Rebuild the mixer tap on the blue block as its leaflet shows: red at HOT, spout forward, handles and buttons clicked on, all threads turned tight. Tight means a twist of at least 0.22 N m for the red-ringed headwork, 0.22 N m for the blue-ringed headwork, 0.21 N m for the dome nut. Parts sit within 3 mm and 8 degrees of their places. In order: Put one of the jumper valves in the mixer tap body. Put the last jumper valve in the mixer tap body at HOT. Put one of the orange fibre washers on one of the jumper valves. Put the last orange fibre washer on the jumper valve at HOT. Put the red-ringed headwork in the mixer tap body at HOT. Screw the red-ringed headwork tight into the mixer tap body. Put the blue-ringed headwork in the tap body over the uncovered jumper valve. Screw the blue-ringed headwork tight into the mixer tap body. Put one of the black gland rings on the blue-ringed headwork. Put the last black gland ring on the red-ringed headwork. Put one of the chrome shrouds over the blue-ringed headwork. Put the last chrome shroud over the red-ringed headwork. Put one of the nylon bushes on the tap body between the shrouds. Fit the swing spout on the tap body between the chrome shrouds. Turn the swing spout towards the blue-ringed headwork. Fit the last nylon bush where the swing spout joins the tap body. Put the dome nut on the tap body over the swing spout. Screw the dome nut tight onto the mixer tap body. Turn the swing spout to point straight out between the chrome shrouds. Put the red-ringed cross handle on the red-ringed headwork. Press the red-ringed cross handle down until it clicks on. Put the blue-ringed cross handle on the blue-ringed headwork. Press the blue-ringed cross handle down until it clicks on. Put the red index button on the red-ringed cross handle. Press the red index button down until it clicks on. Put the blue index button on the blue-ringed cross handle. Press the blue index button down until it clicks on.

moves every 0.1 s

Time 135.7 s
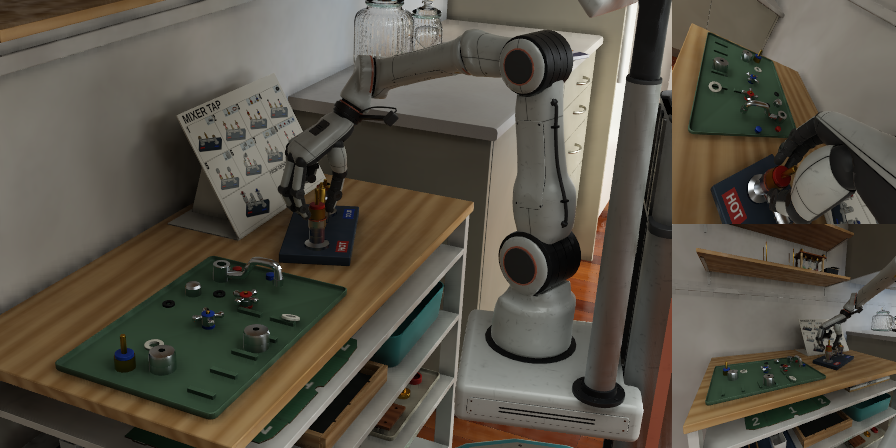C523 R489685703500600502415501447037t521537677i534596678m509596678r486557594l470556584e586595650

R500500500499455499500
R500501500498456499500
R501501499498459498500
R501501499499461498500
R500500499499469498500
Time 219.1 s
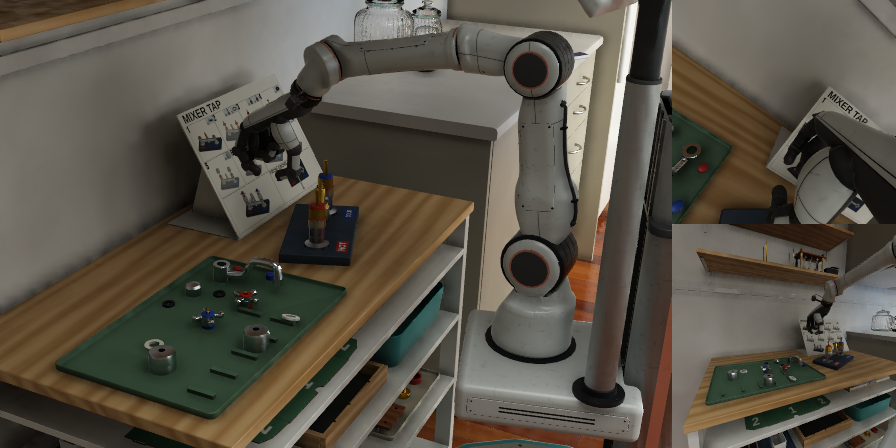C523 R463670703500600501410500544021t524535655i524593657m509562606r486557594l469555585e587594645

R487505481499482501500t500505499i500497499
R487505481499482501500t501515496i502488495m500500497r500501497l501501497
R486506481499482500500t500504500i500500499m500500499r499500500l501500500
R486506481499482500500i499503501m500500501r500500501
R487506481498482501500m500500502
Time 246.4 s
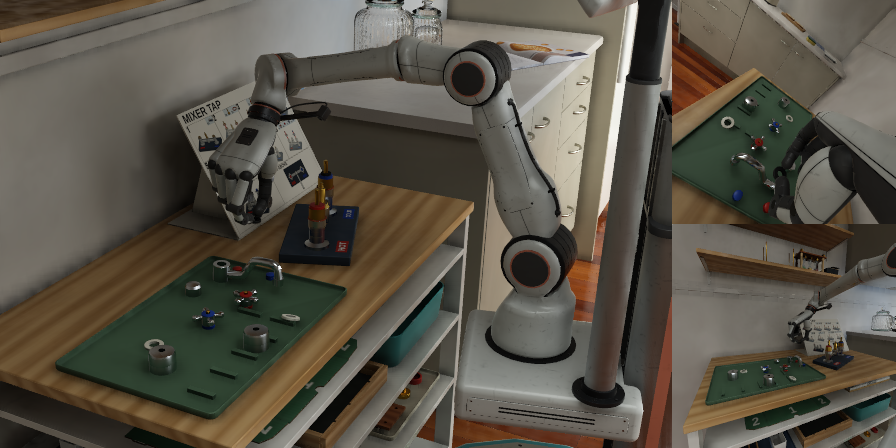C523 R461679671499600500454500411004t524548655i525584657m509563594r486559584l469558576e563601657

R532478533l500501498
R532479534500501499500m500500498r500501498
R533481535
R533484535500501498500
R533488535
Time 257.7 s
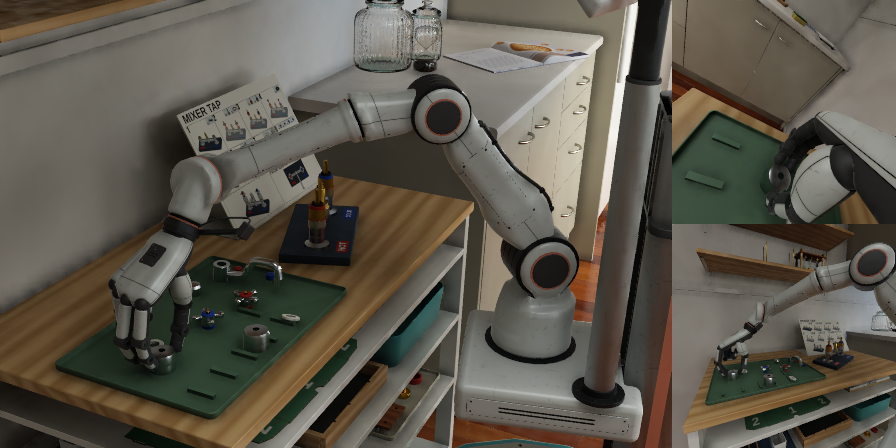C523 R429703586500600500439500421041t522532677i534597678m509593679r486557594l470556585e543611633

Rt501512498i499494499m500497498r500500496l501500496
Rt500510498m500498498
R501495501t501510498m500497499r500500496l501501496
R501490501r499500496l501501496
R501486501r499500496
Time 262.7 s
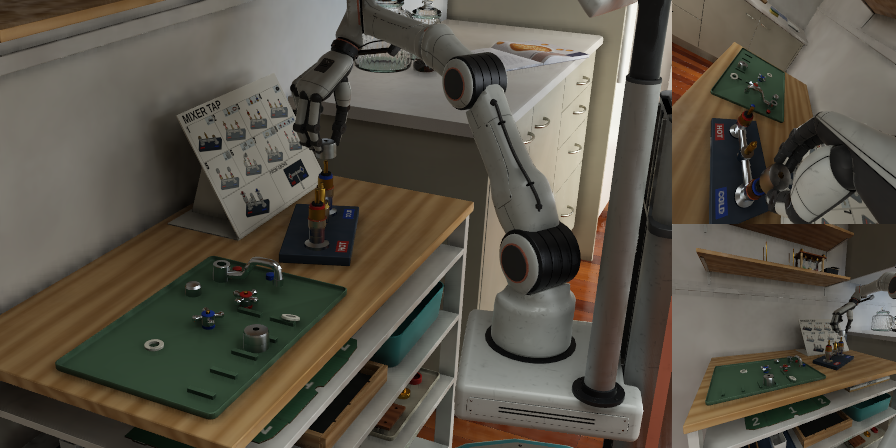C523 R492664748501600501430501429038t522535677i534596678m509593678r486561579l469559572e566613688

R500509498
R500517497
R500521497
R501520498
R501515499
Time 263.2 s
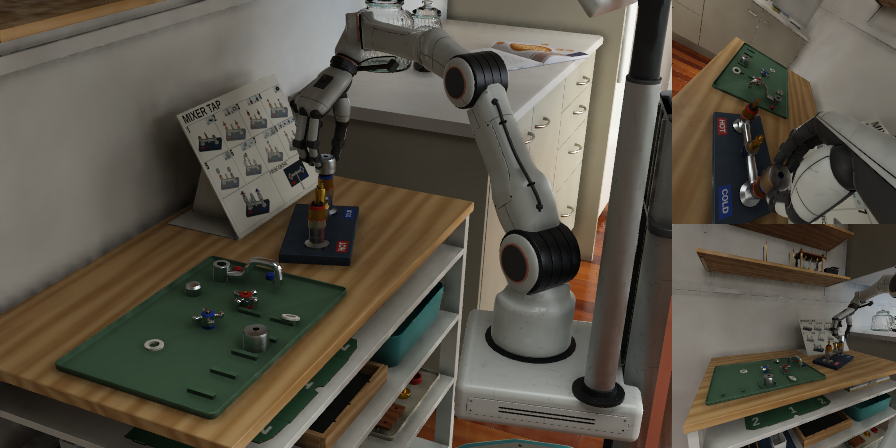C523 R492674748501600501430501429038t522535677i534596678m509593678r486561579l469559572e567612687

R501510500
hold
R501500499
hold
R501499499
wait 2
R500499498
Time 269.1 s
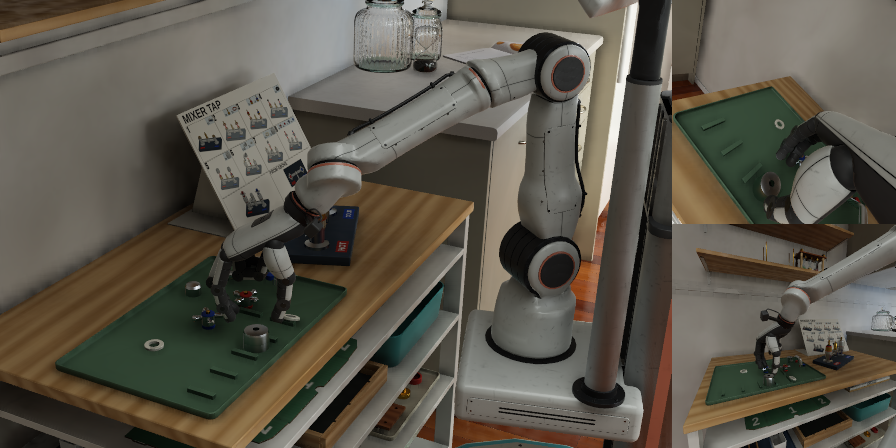C523 R466693604499600500401500513059t521527677i534607678m509607678r486557594l470555585e591594640

hold
R501499502
hold
hold
hold
R501508502
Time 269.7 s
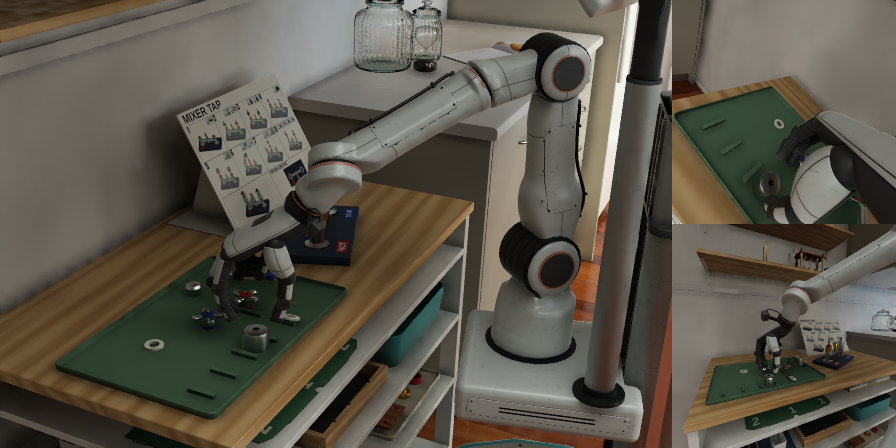C523 R466694605499600500401499513059t521527677i534607678m509607678r486557594l470555584e591594640

R501516503
R501519503
R501516502
R501513501
R501509500
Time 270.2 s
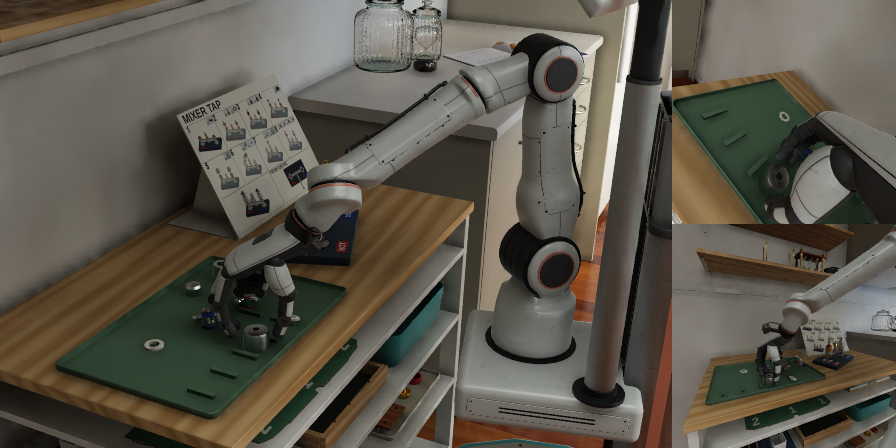C523 R466703605500600500401500513059t521527677i534607678m509607678r486557594l470555585e588594639

R501504500
hold
hold
Rt500503500i500497500m500497500
Rt500506500i500495500m500495500
Rm500495500
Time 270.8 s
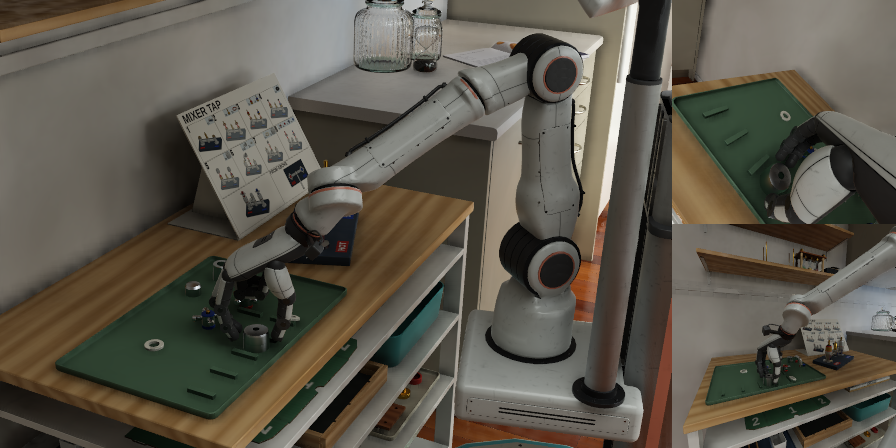C523 R467703605499600500401500513051t521530677i534603678m509603678r486557594l470555585e588594638

Rt500505500i500495500m500495500
Rt500504500i500495500m500495500
Rt500504500i500495500m500495500
Rt500505500i500495500m500495500
Rt500500499i499500500m500495500
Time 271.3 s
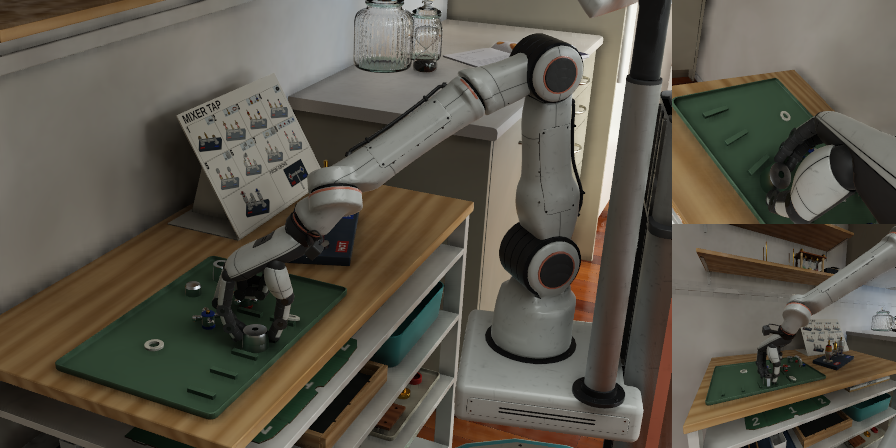C523 R467703605499600500401500513040t521535677i534597678m509596678r486557594l470555585e588594638

Ri500501500m500495500
Rt500504499i500498499m500499499
Rt501511499i500495499m500499499r500501498l500501498
Rt501515498i499493499m500497498r500500496l501500496
Rt501514497i499493499m500495498r500500496l501501496
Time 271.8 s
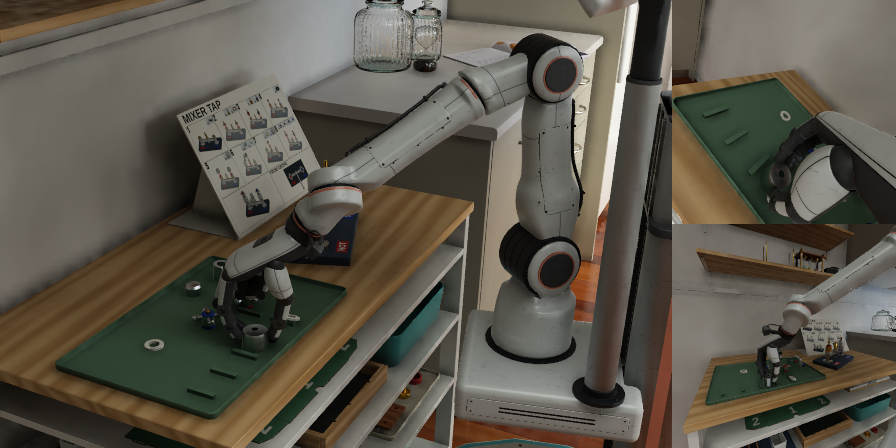C523 R467703605499600500401499513038t521537677i534597678m509595678r486557591l470556582e588594638

R500495501m500494498r500500496l501501496
R500491501r500500496l501501496
R501487501i499492498r500500496
R501488501r500501496l500501497
R500492500r500501496l500501497
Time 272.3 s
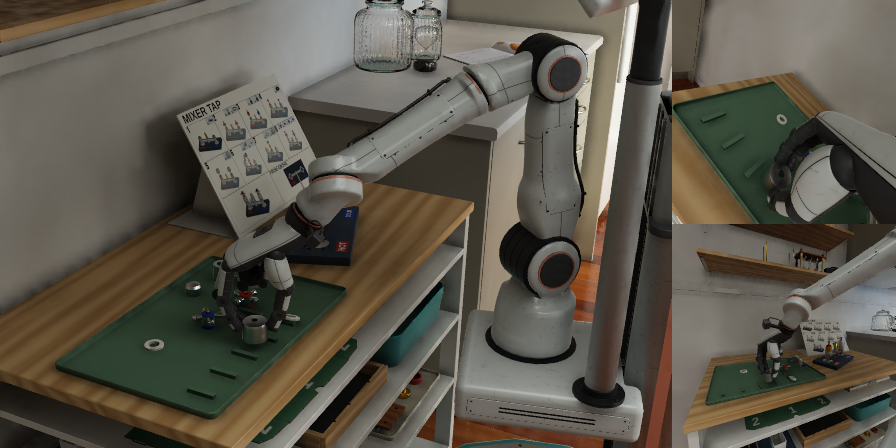C523 R467699605499600500401499513037t521537676i534597678m509595678r486557585l470557576e590594639

R500497500
Rr499501496l500501497
hold
R501498501
R502490504r500502499l500501499
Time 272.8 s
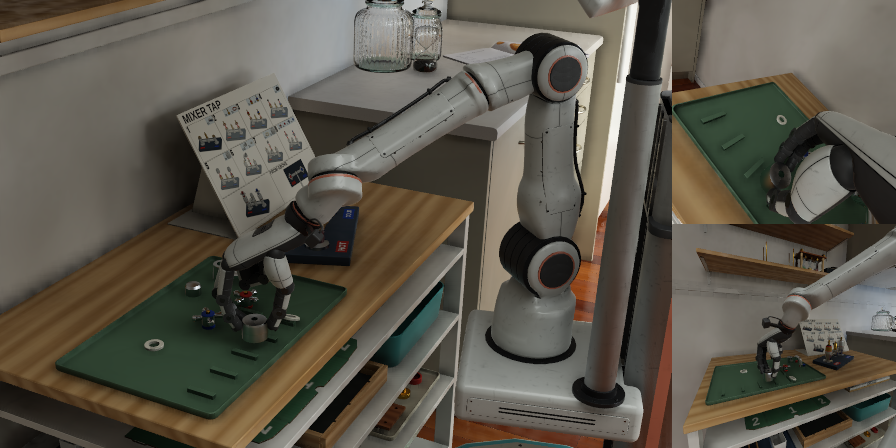C523 R467698605500600500401500513037t521537676i534597678m509595678r486558581l469559573e590594639

R503481509
R505474519
R508471529r499502499
R511471537
R512472540
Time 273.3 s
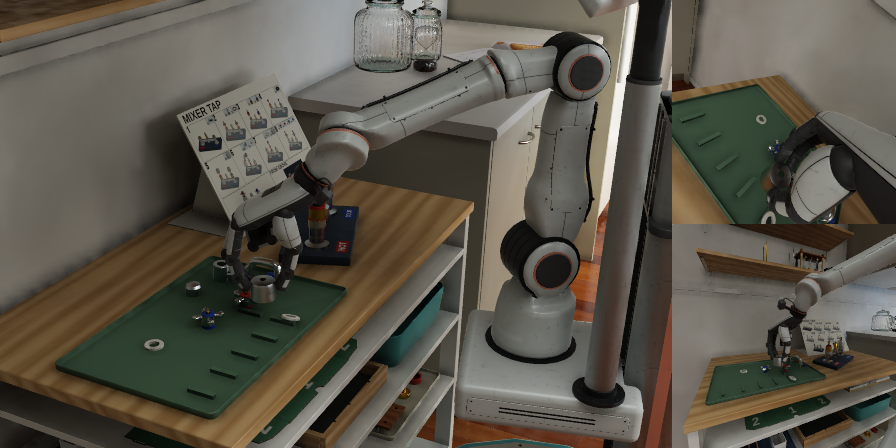C523 R470684620499600499401499513037t521537676i534597678m509595678r485561579l469560572e601594642

R512475541
R512476543
R512477545
R512479545
R512481545
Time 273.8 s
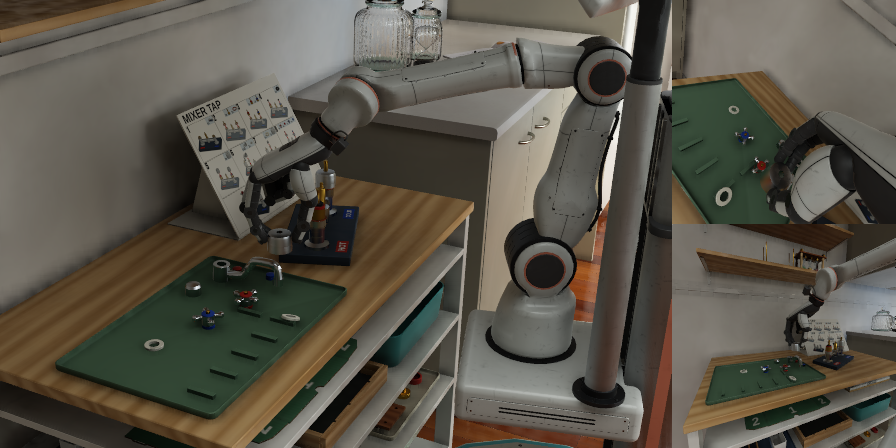C523 R476672643499600499401499513037t521537676i534597678m509595678r485561579l469560572e612595640

R513482545
R513482546501499499500
R513483546
R512486546
R513487547
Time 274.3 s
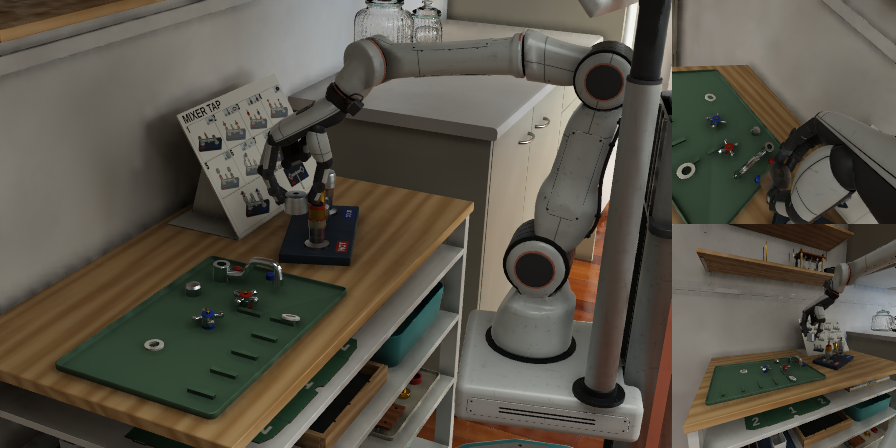C523 R482663669499600499401499512037t521537676i534597678m509595678r485561579l469560572e613596634

R513489547
R513490548
R513493548
R513496547
R512501542
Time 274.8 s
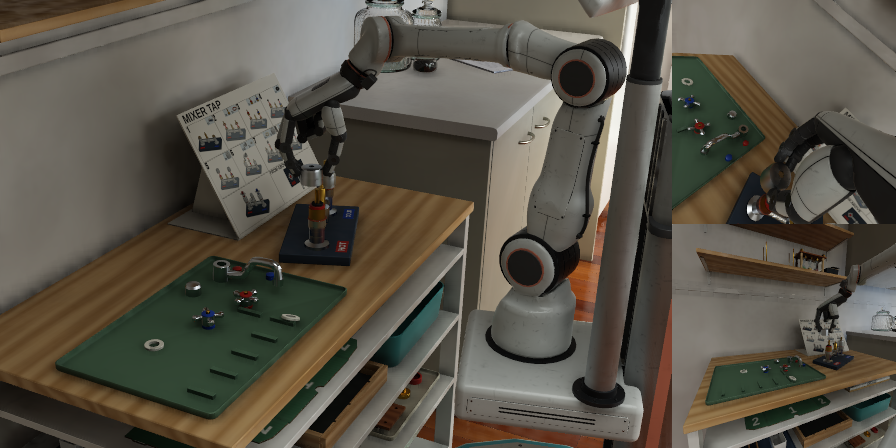C523 R488659695500600500401500512037t521537676i534597678m509595678r485561579l469560572e605595633

R510506535501500500500
R507512523
R503514511
R501510503
hold
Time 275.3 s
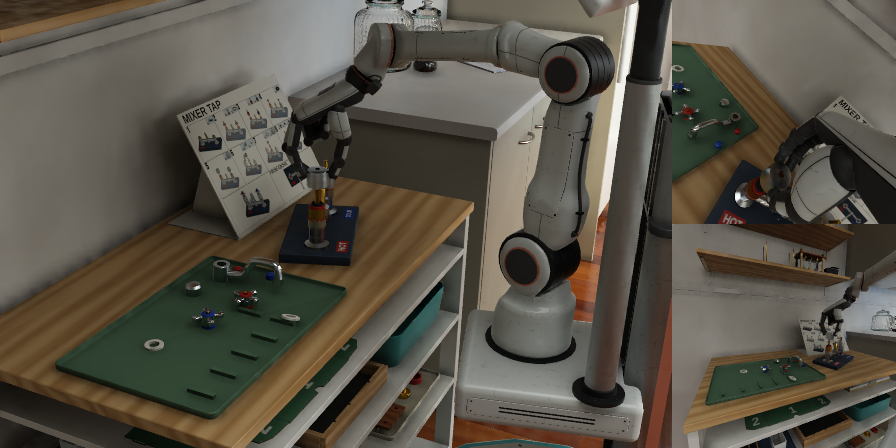C523 R490665704500600500401500512037t521537676i534597678m509595678r485561579l469560572e600594636

hold
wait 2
R500500500
hold
R500501499
R500500499
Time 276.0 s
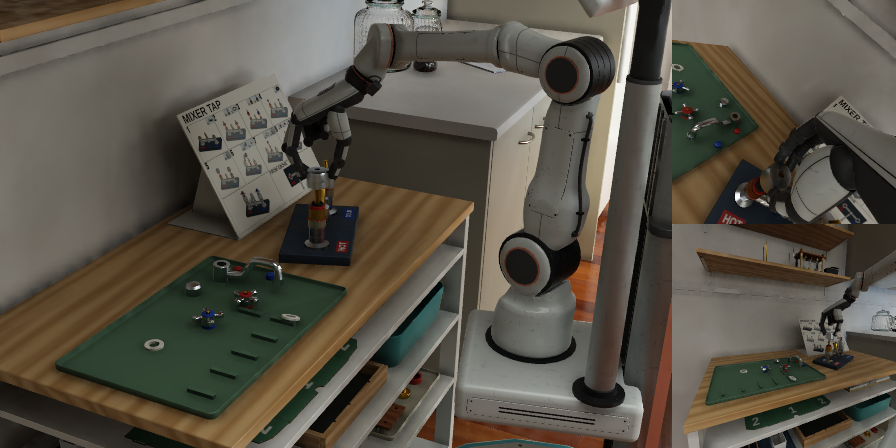C523 R490665703500600500401500512037t521537676i534597678m509595678r485561579l469560572e601594636

hold
hold
hold
R500509500
R500518499
R500522499
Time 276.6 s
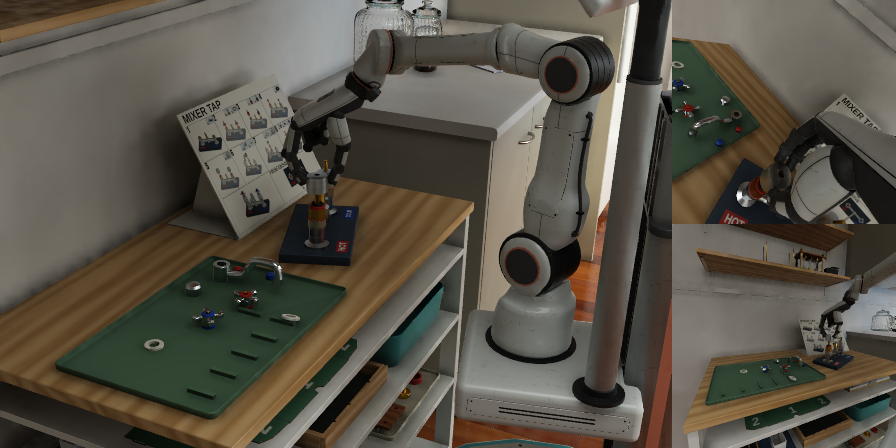C523 R490669703500600500401500512037t521537676i534597678m509595678r485561579l469560572e600594636

R500519500
R501514500
R501509500
R501505500
hold
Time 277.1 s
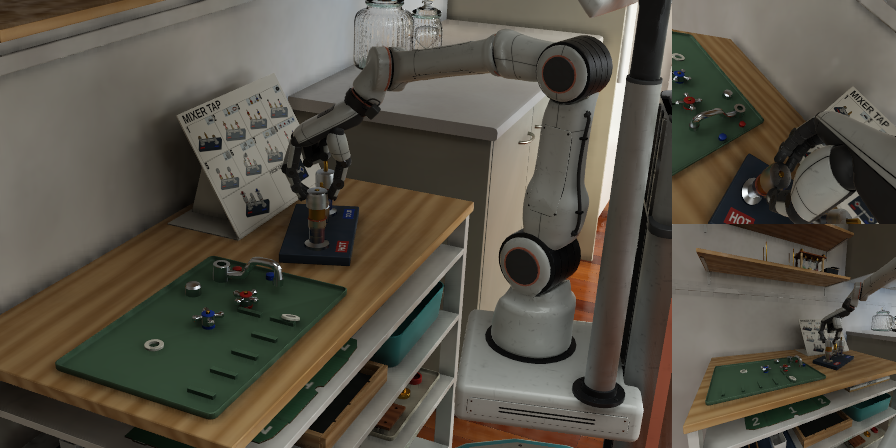C523 R490676703500600500401500512037t521537676i534597678m509595678r485561579l469560572e600594637

hold
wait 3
R500498500
hold
hold
hold
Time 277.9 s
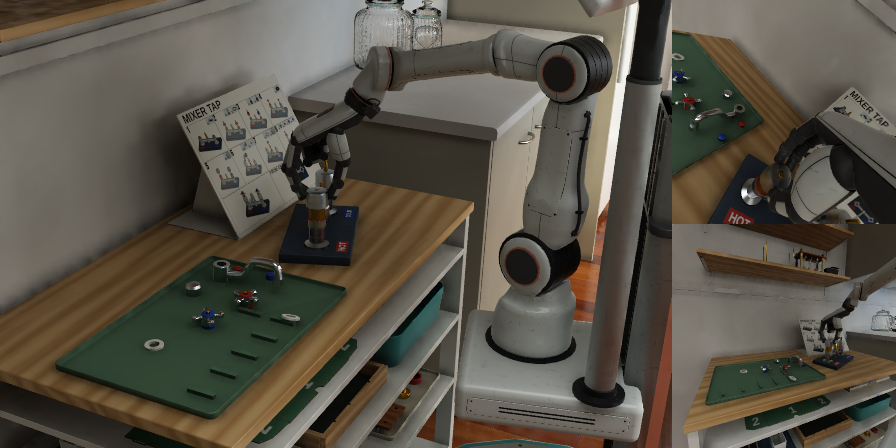C523 R490676703500600500401500512037t521537676i534597678m509595678r485561579l469560572e600594637

R501506499
R501513499
R500514500
R500510500
R501505500
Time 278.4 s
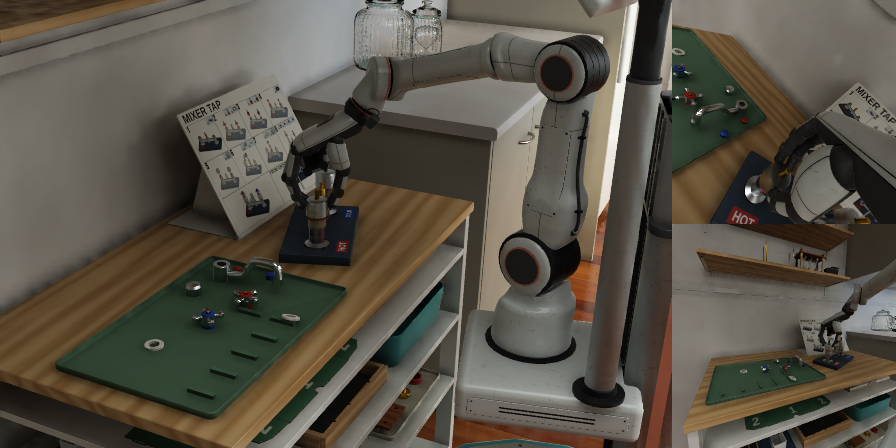C523 R490681703500600500401500512037t521537676i534597678m509595678r485561579l469560572e599594637

hold
Rt502512498i499492498
hold
Rt502509499i499494499m500496499
R500500500t500503500i500498500m500499500
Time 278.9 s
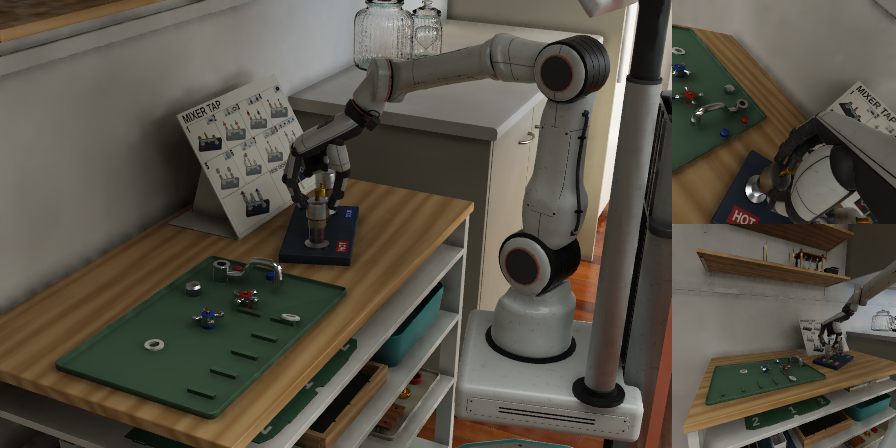C523 R490682703500600500401500512038t522536677i534596678m509594678r485561579l469560572e599594637

Rt499500500i500501500m500501500
Rt499499499i500502500m500502500
R500498500t500499499i500502500m500502500
R500494500t500498500i500502500m500503500
R501491500t500495500i500505500m500506500r500499502l500499502
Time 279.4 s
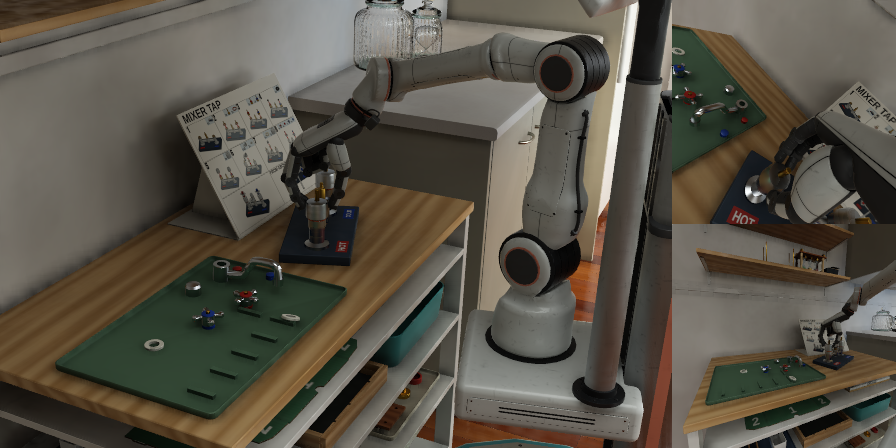C523 R490681703500600500401500512043t521534676i534599678m509597678r485561579l469560572e599594637

R501493500i500504500m500506500l500500504
Rr500497508l500498505
Rr500498505l501497508
R500500499r501496506
Rr500500503l501499502
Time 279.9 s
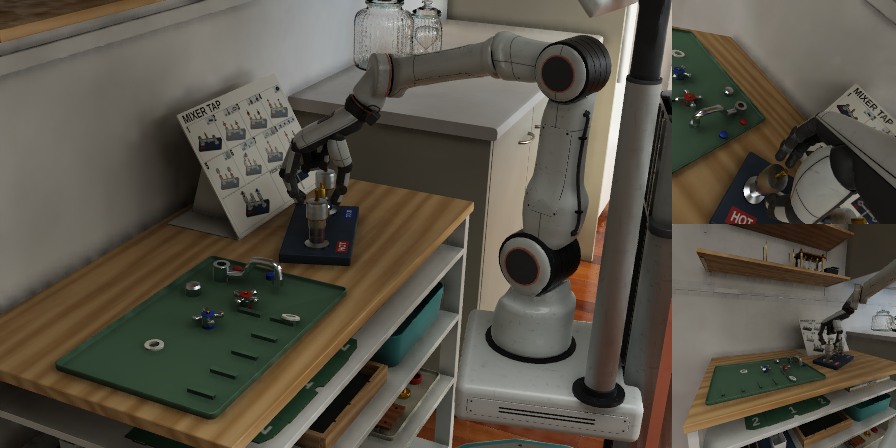C523 R490679703500600500401500512052t521530676i534603678m509603678r486557587l469556581e599594637

Rt500495501i498507501m499494497l501499501
Rt500482503i495522503m498476481r500501502
Rt500467501i492534501m498462456r500500503l501499501
Rt501464498i490531498m500467444r500500503l501500502
Rt501473496i492523495m501484451r500500503l501500502
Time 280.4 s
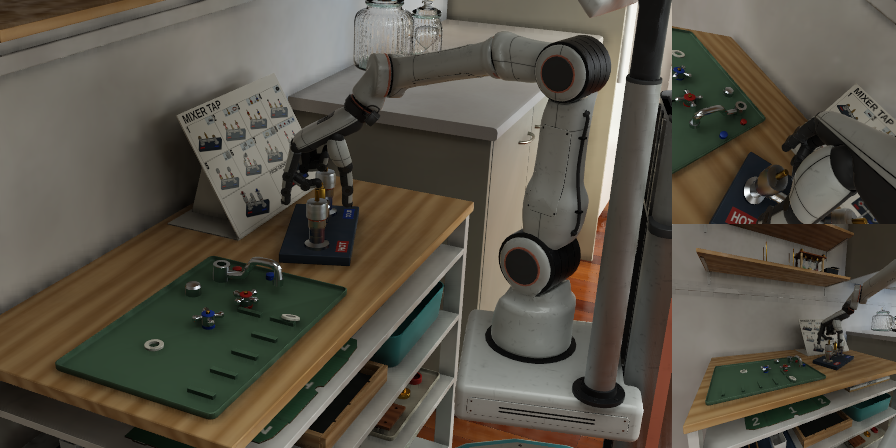C523 R490679703500600500401500512081t521498678i526637680m507565634r486557591l470555582e599594637

Ri497511497m501497473l500500502
Ri499505498m501500489
Rm501500496r500500501
hold
Rm500500499
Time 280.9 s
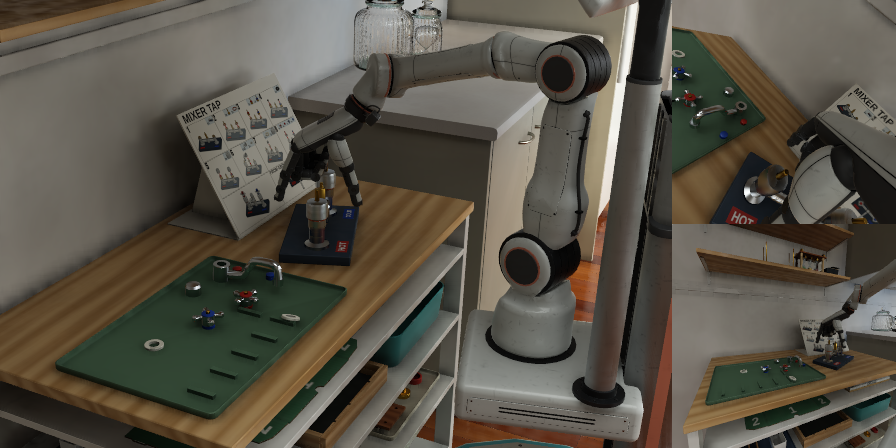C523 R490679703500600500401500512099t521484675i522648676m509562606r486557594l470555584e599594637

R500498500t500507501i499491502
R499491498t500513501i499485502
R496483494t500516501i500483501
R487481483500499500500t500513500i500488500
R478486470t500513500i500489500
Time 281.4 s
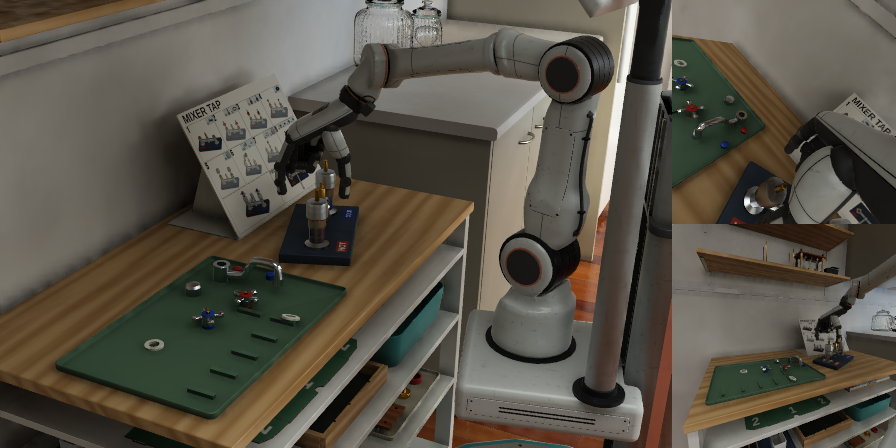C523 R486673698500600500401500511071t522503676i521628678m509562606r486557594l470555584e600594636

R473493462t500514500i500487500
R470497459t500514500i500487500
R469500457t500511499i500488494
R470503458499499501500t500509495i500488486
R470505458t500509488i502488480
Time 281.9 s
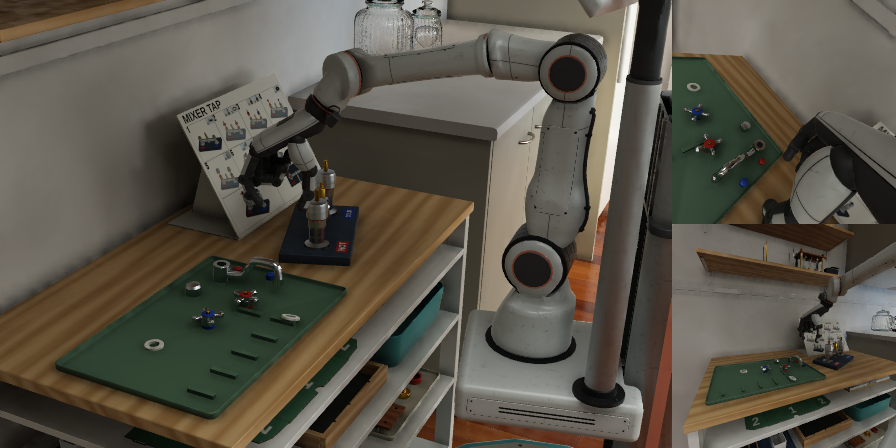C523 R470673674500600500401500511040t522522673i522606668m509562606r486557594l470555584e600594639

R470507458499499501500t501509483i502490485
R470508458t500503491i501497493
R470509459499499501500t501505490i500497499
R470510459t501505494
R470511458i500498500
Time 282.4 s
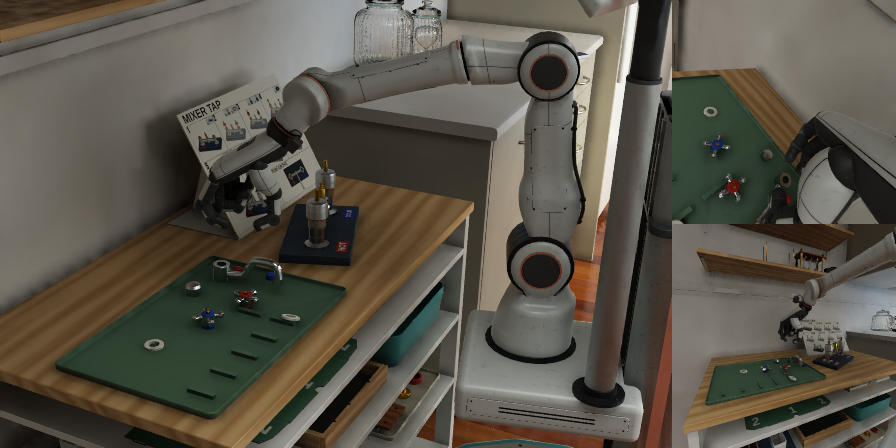C523 R454678651500600500400500509026t523533656i524598657m509562605r486557594l470555584e590594642

R471511460500499501500t500503498
R471512460t499499502i500498499
R471514460499499501500t500503501i501494498m500500497r500500497l501501498
R471515460t501501500i500501500m500500501r499500500l501500500
R471516460i500502500m500500501r500500501
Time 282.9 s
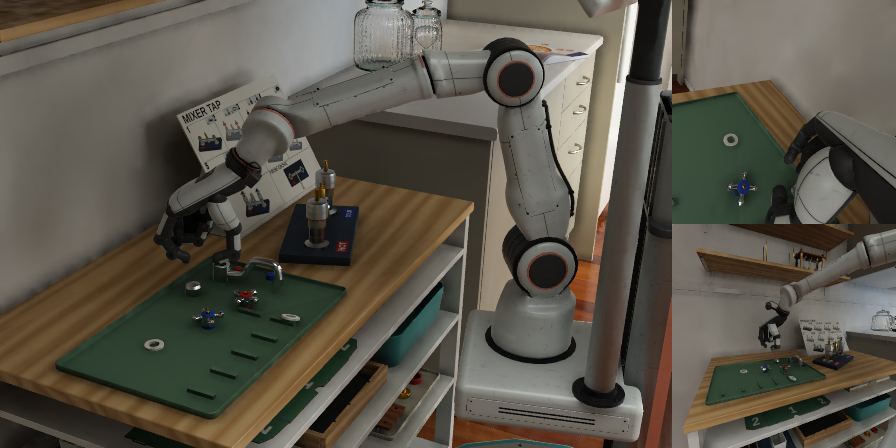C523 R438685627501600500400501508022t523535656i524596656m509562605r486557593l470555584e574596640

R472516461499499501500
R472519461
R473521464
R476523468
R481523474500499502500
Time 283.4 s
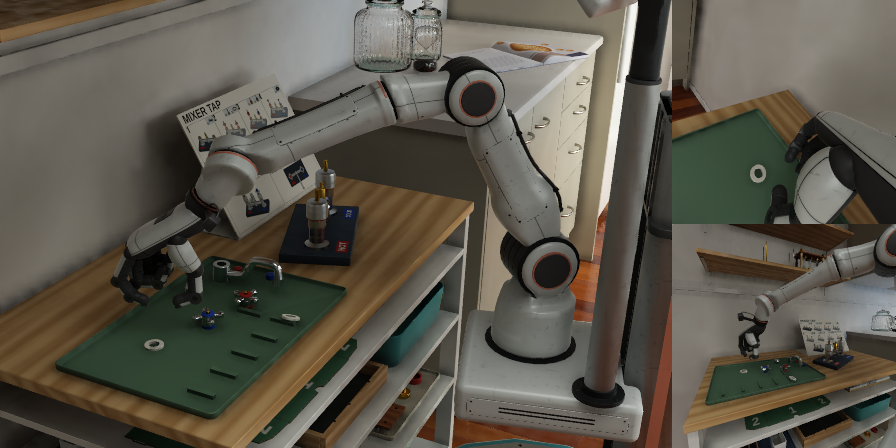C523 R424696607501600500400501507023t524535655i524598656m509562606r486557594l470555584e556603633

R488523484
R495520494
R499512500
R501504501499500501500
hold
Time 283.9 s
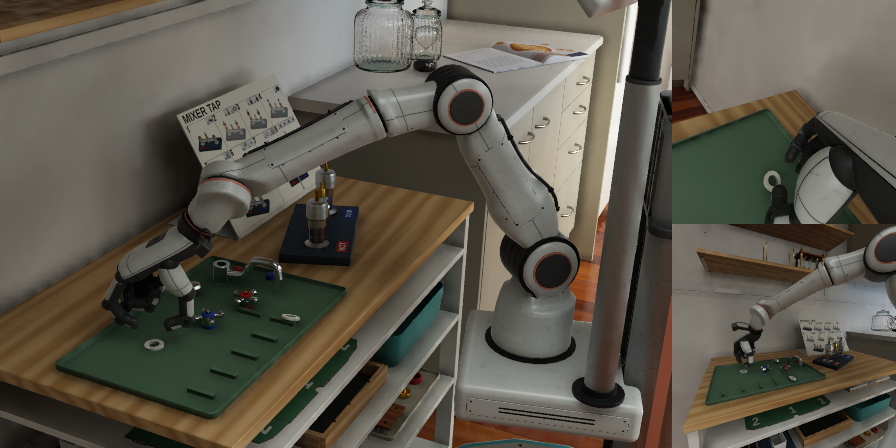C523 R422703603499600499400499506023t524535655i524598656m509562606r486557594l470555584e551606631

hold
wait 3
R501498502
hold
hold
hold
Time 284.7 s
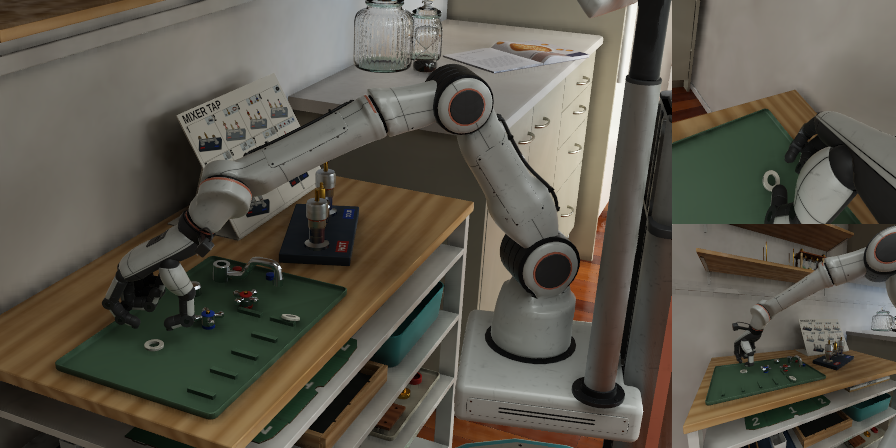C523 R422703604499600499400499506023t524535655i524598656m509562606r486557594l470555584e551606631

R501511501
R501522501
R501524501
R501515501
R501506501
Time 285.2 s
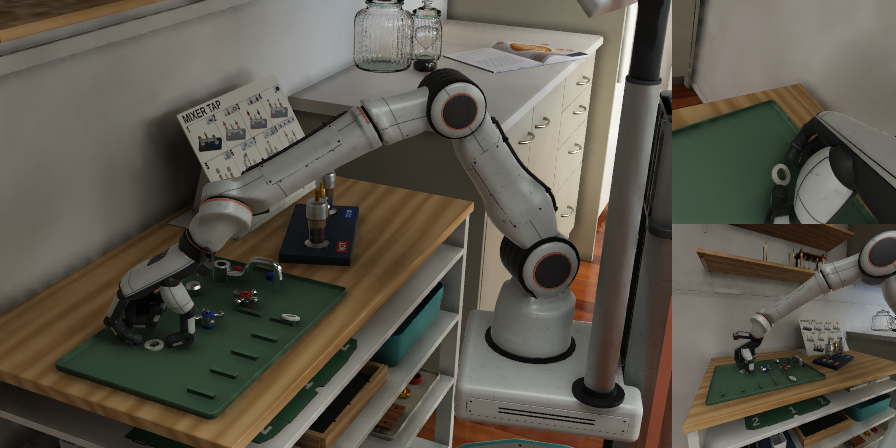C523 R422712604499600499400499506023t524535655i524598656m509562606r486557594l470555584e548608630

R501502501
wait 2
Rt500506500i500496501
hold
Ri500496501
Ri500496501
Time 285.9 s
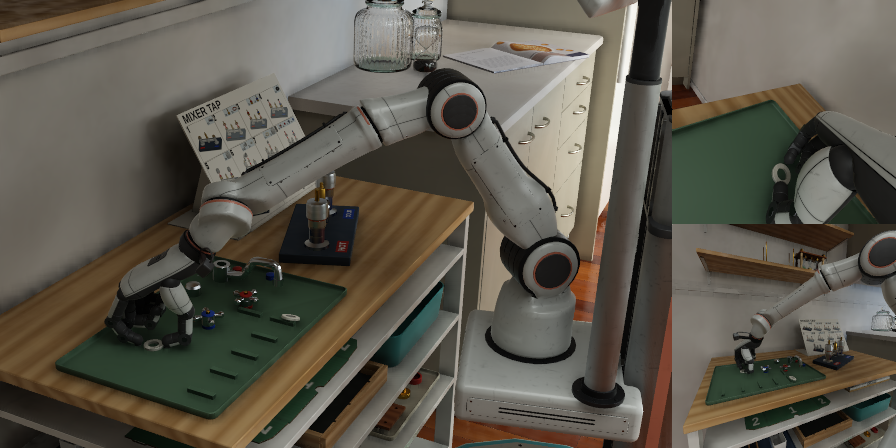C523 R422712604499600499400499506016t524540655i524594656m509562606r486557594l470555584e548608630

Ri500496501
Rt500501500i500495501
Rt501503500i501495500
Ri501495500
Rt500500499i500499499
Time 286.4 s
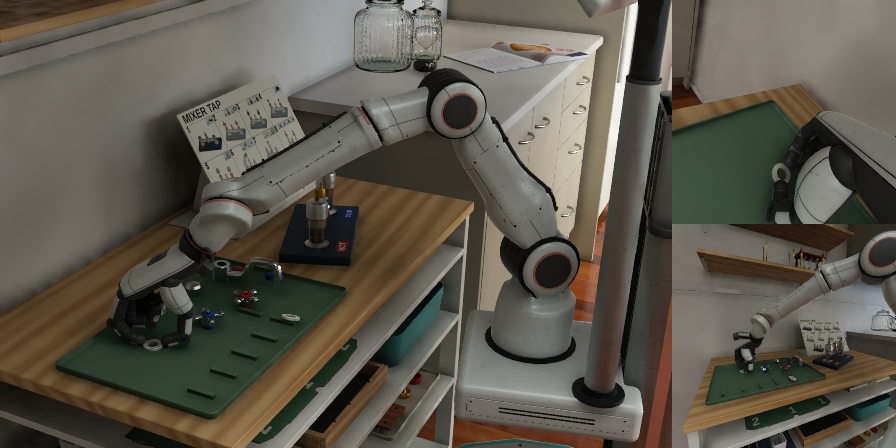C523 R422712604499600499400499506012t524542655i525589657m509562605r486557594l470555584e548608630

Rt500502498i500497498m500500497r500500497l500501498
R502499500m500499495r500500496l501500496
R501494500t500504499i500497500r500500496l501501496
R501489501m500500495r500500496l501501496
R501486501t501504499m500500495r500500496l501501496
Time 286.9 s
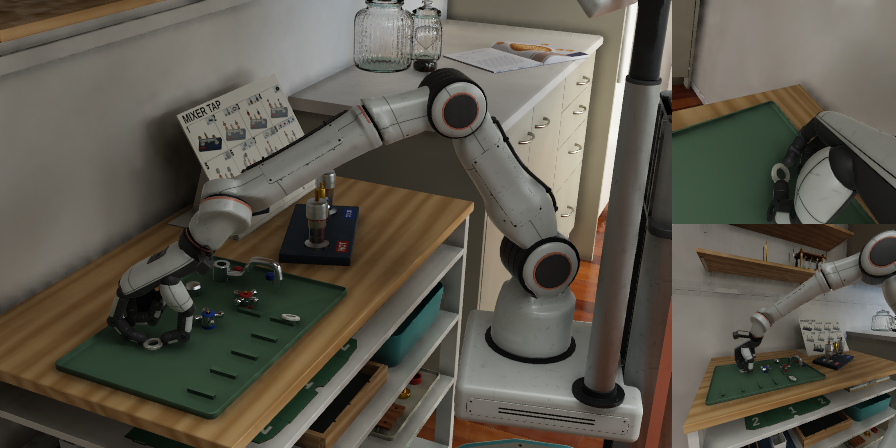C523 R422710604499600499400499506011t524543654i525589656m509561600r486557589l470556580e549607630

R501489501i501496498r500500496l500501497
R501494500m500500496r499501496l500501497
Rm500501496r499501496l500501497
hold
Ri500496499m500502498r500502498l500501498
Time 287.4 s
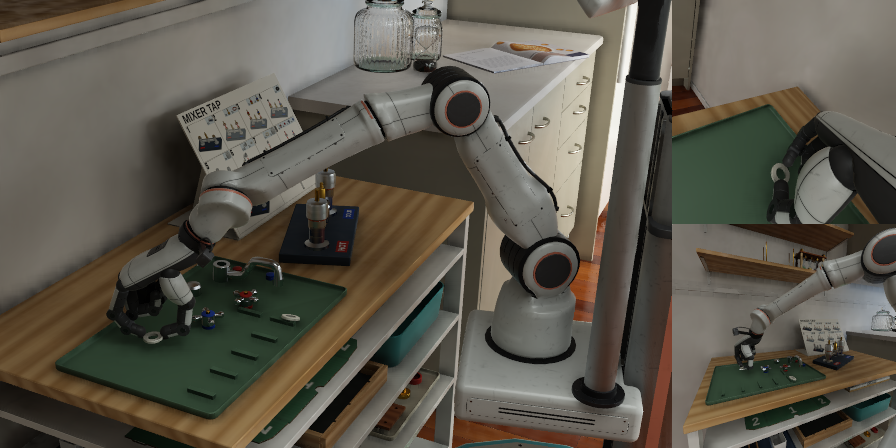C523 R422708604499600499400499506011t524542654i525588656m509562593r486558583l470558575e550607631

R502494503
R504486507
R509479515500499500500
R516476526500498500500
R521475534500497500500
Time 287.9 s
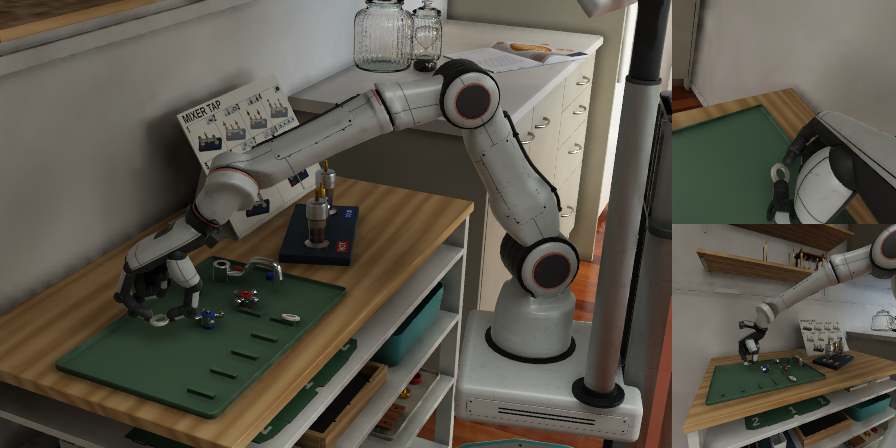C523 R425700610499600500400499505012t524542654i525588657m509563592r486559582l469559574e556603634

R524476538500496499500
R525479540500496499500
R525481541500496499500
R525482541500496499500
R526482542500495499500
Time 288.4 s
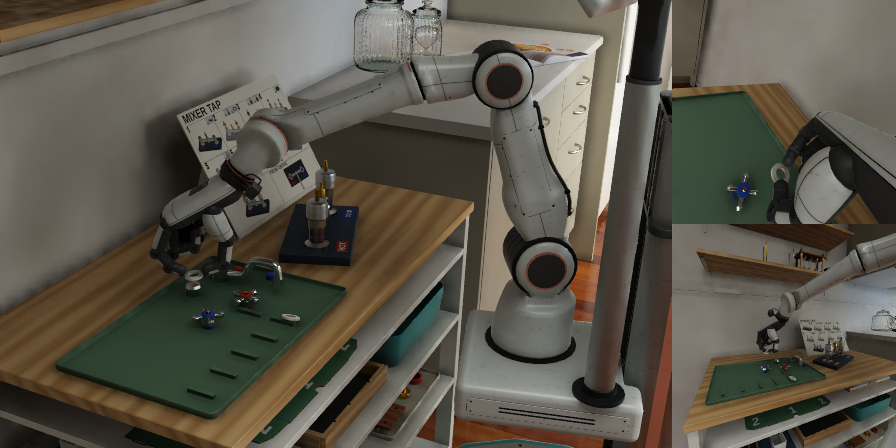C523 R438689632499600500400499497012t524542654i525588657m509563592r486559582l469559574e571597641

R526484542500495499500
R527485543500495499500
R526486543500495499500
R526486543500496499500
R526487543500496499500
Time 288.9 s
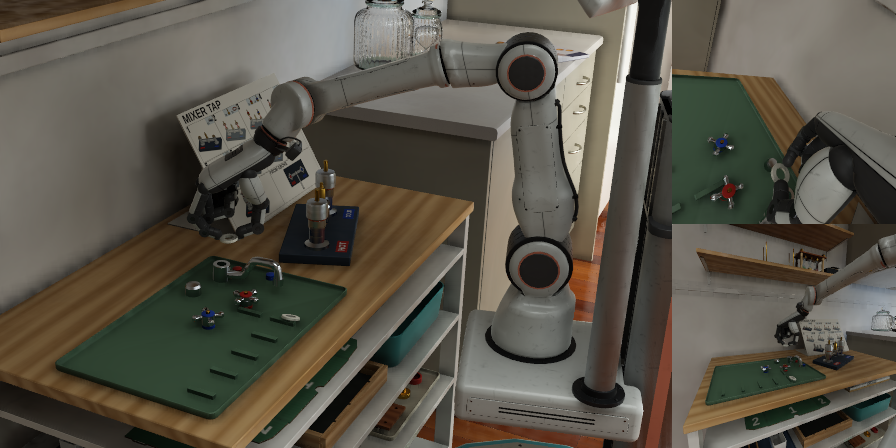C523 R451681656499600499401499488012t524542654i525588657m509563592r486559582l469559574e582595644

R527488544500495499500
R527489544500495499500
R527490543500495499500
R527490544501495499500
R527490544501495498500
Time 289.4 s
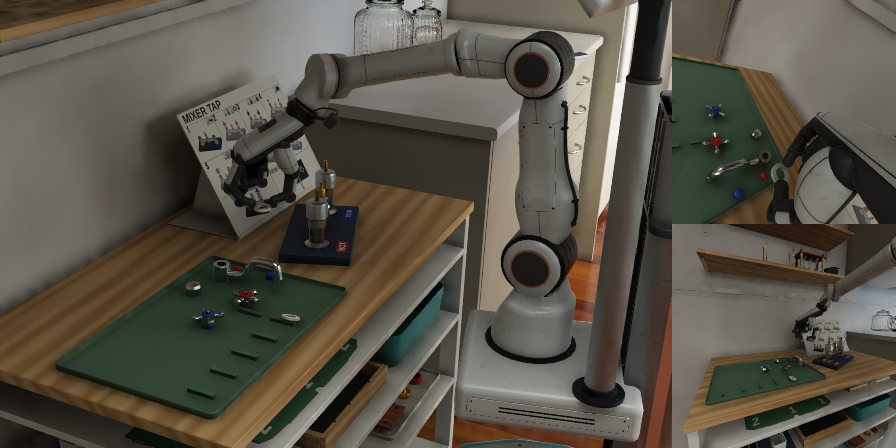C523 R464675680498600500402498479012t524542654i525588657m509563592r486559582l469559574e587594645

R526492543500496498500
R526493544500496499500
R527494544500496499500
R527495544500496498500
R527498544500496498500
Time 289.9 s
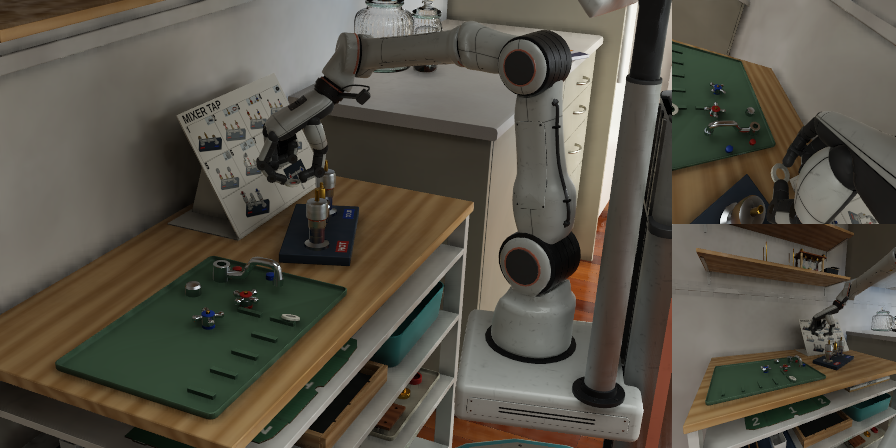C523 R478672704499600500404499471012t524542654i525588657m509563592r486559582l469559574e585595650

R527499544500496499500
R525502541500496499500
R522506537501496498500
R517511528
R510515517
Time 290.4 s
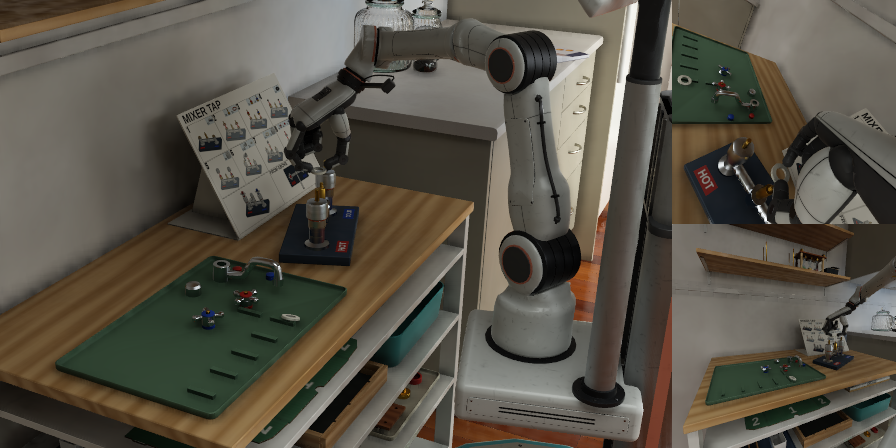C523 R490674725500600500406500465012t524542654i525588657m509563592r486559582l469559574e581597659

R505513507500500499500
R502506502t500503500i501495498m500500499r499501499
hold
hold
hold
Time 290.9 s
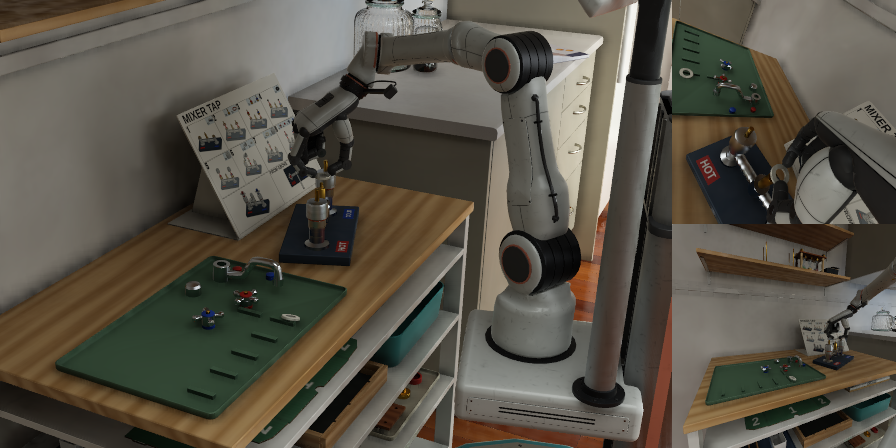C523 R491677727501600500406501465012t524541656i525587656m509563591r485560581l469559574e580597661

hold
hold
R500500499
R500500498t501505498i501497498
hold
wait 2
